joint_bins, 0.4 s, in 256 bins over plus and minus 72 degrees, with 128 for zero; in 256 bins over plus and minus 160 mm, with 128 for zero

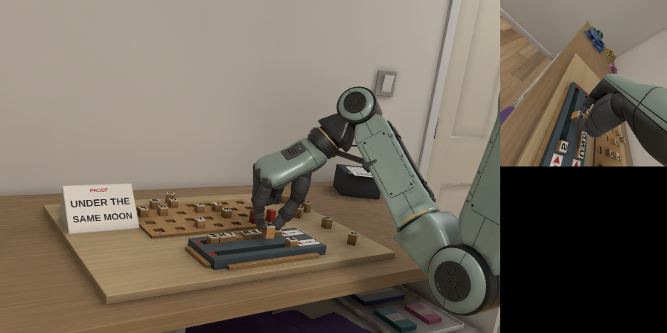R joints 5 2 130 36 -105 -66, 486 85 87, 26 -5 -97, 27 96 3, 4, tips 20 40 148, 21 72 150, 9 53 76, -14 51 67. Torso joints 661. Camera -211 729 398, 75 -62 -22, -61 -78 12

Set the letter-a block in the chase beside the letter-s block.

134 130 123 135 123 116 0 128 128 128 128 128 128 128 128 128 128 128 128 128
